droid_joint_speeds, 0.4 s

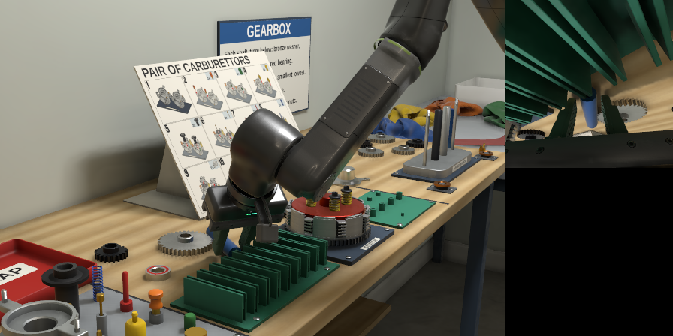R joints -42 63 72 -42 57 -57, 624 271 16, 33 -45 -83, 81 59 0, 33. Torso joints 499. Base. Camera 374 1208 394, 22 -94 -26, -97 -23 1

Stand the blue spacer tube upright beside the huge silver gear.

[0.01, 0.01, 0.00, 0.00, 0.00, 0.00, 1.00, 0.000, 0.000, 0.000, 0.000]
